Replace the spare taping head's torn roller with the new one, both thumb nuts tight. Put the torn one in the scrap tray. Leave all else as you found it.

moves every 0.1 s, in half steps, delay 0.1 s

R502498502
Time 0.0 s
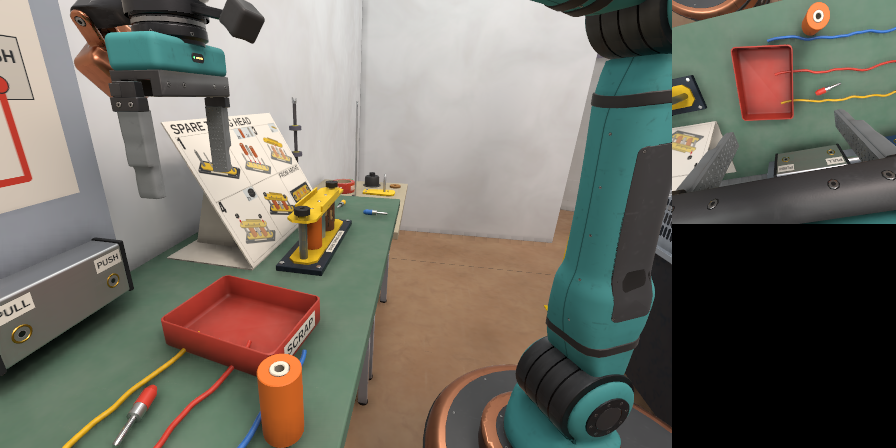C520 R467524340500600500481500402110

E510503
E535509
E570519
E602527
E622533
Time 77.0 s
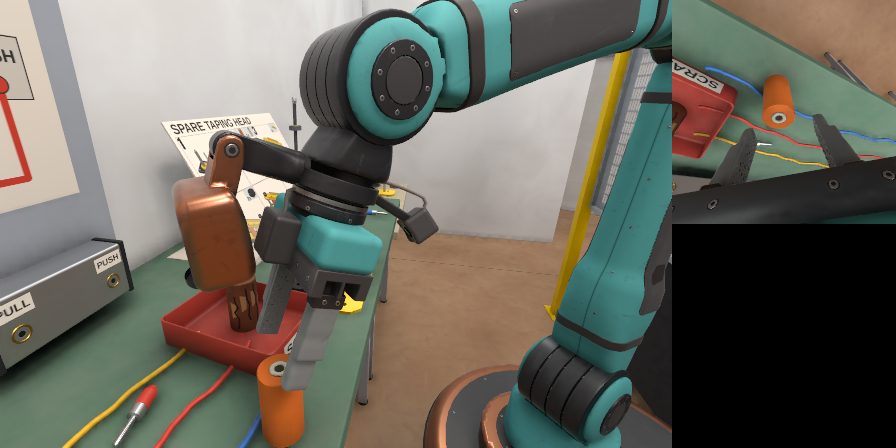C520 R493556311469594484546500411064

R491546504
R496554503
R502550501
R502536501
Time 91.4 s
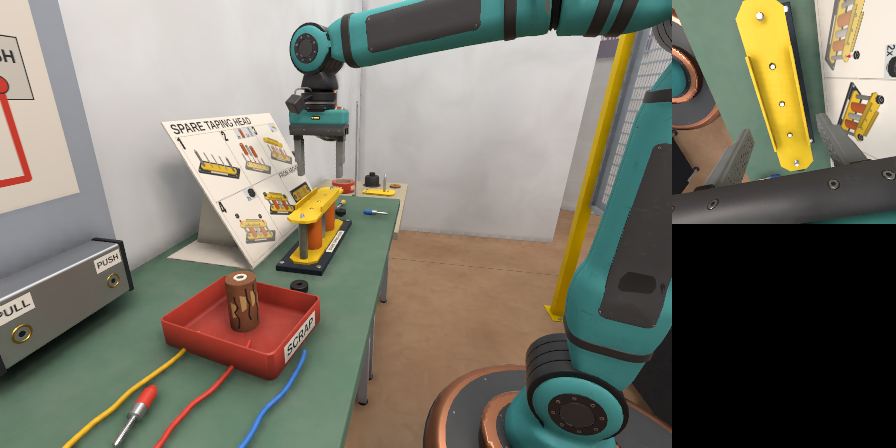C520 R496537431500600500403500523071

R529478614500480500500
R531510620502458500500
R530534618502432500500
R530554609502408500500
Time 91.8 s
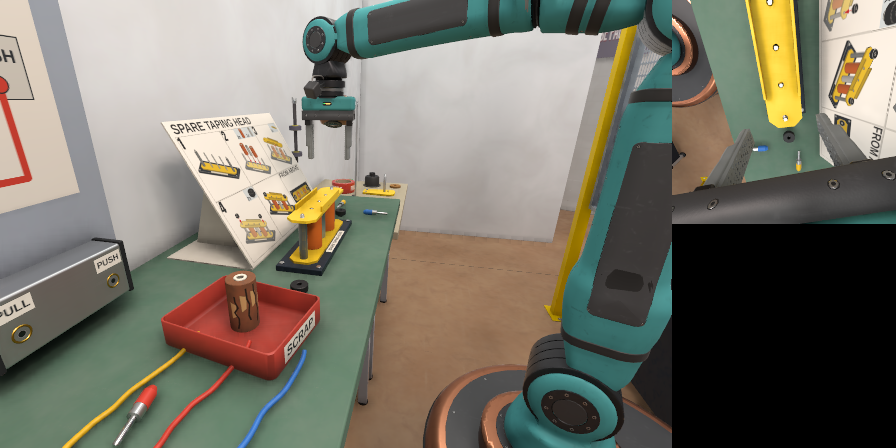C520 R501537451500600500400500502071

R526568596502394500500
R524582582502386500500
R519592570502384501500
R517602555502390501500
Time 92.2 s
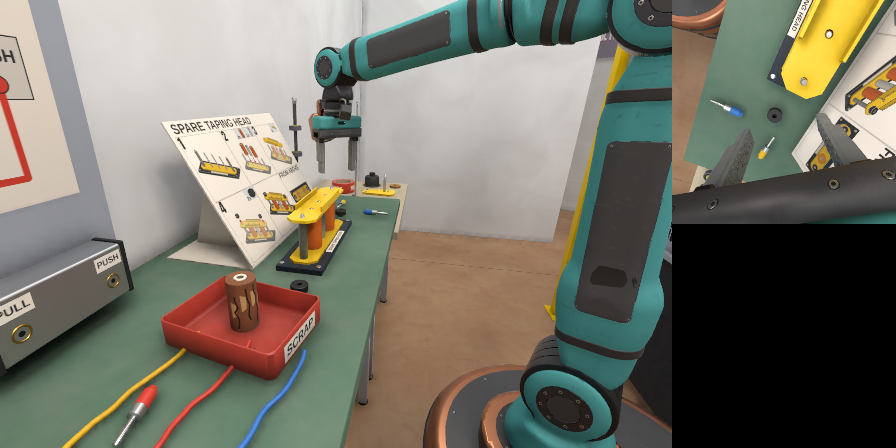C520 R505550466500600500420500440071

R512606541502400501500
R509598524500420500500
R506576513500444500500
R503550505500468500500
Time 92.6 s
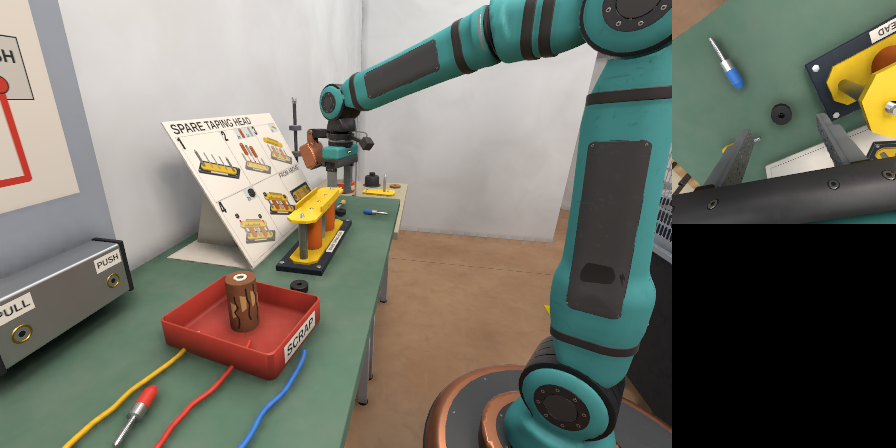C520 R506566472500600499457499410071

hold
R501506497
hold
hold
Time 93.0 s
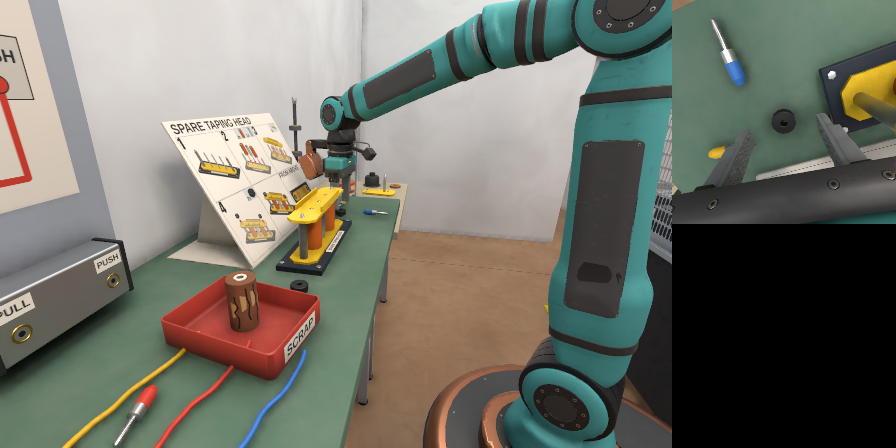C520 R506571472500600499466499406071

hold
R502512499
R500528500502498499500
R500538500
R499534498
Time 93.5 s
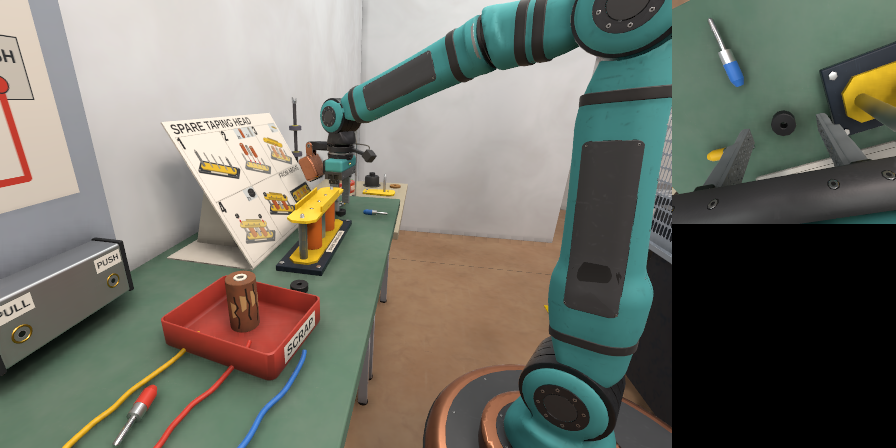C520 R506574473500600500466500406071

R501520497
hold
hold
hold
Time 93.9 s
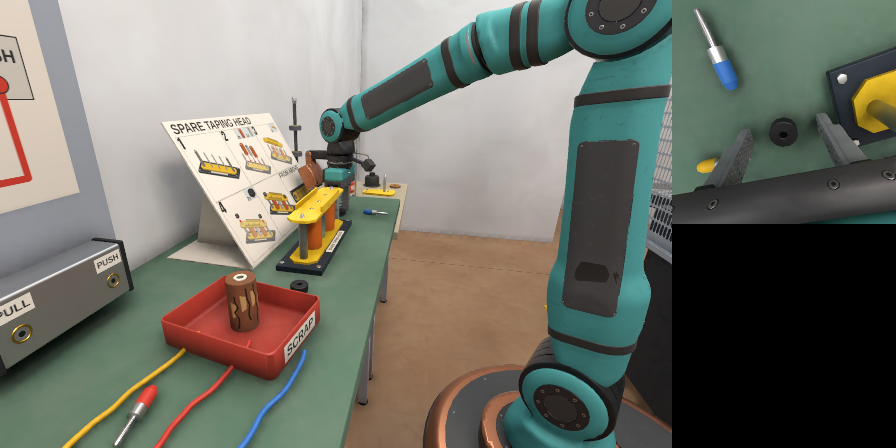C520 R506577472500600500466500406071

R501496497501500502460
R501496497501500502460
R502498499500500500460
R502498499500500500460
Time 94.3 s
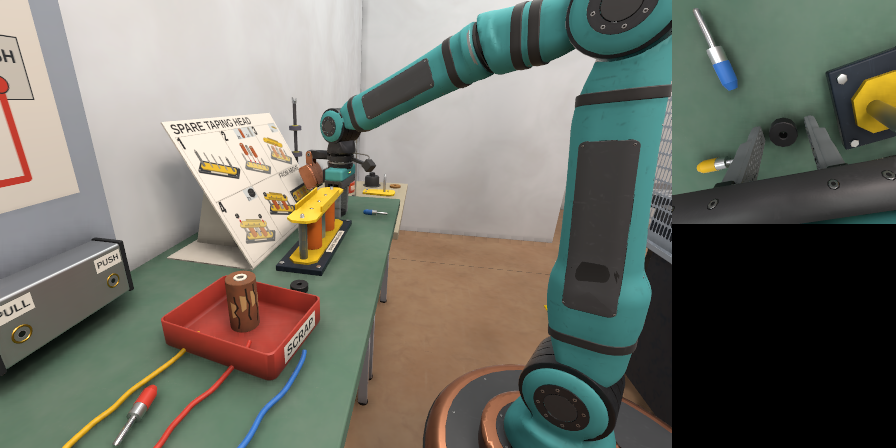C520 R506577472500600500466500406028

R502498499500500500472
hold
R501494497
R501476497500498500500
R501450497500490500500
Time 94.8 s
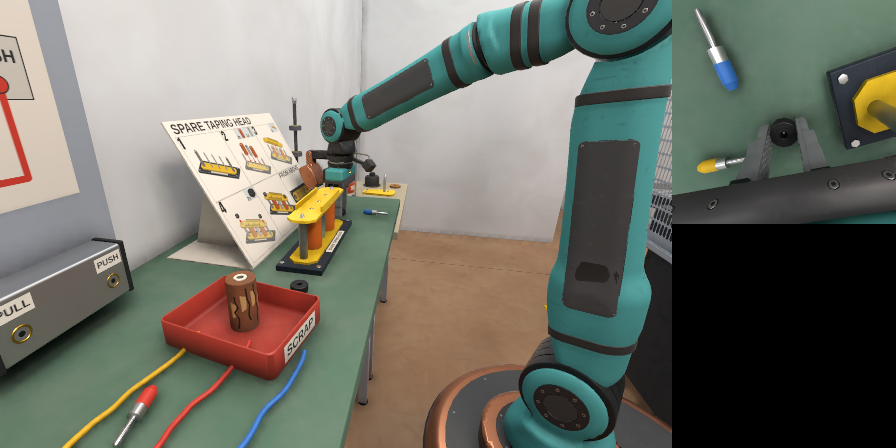C520 R506577473500600500466500406027

R501422497500458500500
R501406496500424500500
R500404492500398500500
R498412488500390500500
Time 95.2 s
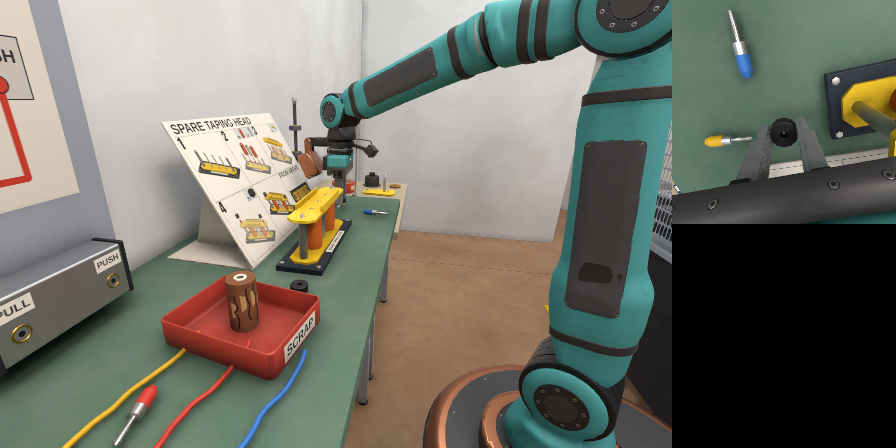C520 R506565472500600500494500400027

R496422480500388500500
R495430475500386500500
R494436466500386500500
R493444456498386499500
